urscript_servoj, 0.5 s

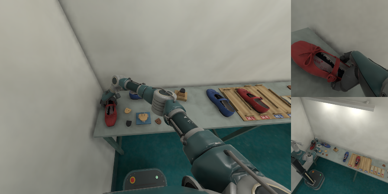R joints 68 -7 -81 41 100 -61 -61, 568 215 27, -3 0 -100, -13 99 0, 61, tips 15 9 124, 23 85 126, 6 85 126, -10 40 66, -22 39 59. Torso joints 681. Base. Head -5 50. Camera 131 -7 617, 64 -6 -77, -9 -100 0
servoj([1.1898, -0.1155, -1.4068, 0.7146, 1.7457, -1.0602, -1.0624])
rq_move(93)
set_thumb([0.015, 0.009, 0.124])
set_index([0.023, 0.085, 0.126])
set_middle([0.006, 0.085, 0.126])
set_ring([-0.010, 0.040, 0.066])
set_little([-0.022, 0.039, 0.059])
set_torso([0.681])
set_base([0.000, 0.000, 0.0000])
set_head([-0.0873, 0.8733])

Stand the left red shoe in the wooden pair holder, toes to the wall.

rq_move(148)
set_thumb([0.018, 0.050, 0.114])
set_index([0.022, 0.066, 0.124])
set_middle([0.005, 0.065, 0.121])
set_ring([-0.010, 0.040, 0.063])
set_little([-0.021, 0.039, 0.057])
set_base([0.000, 0.000, -0.0003])
set_head([-0.0887, 0.8737])
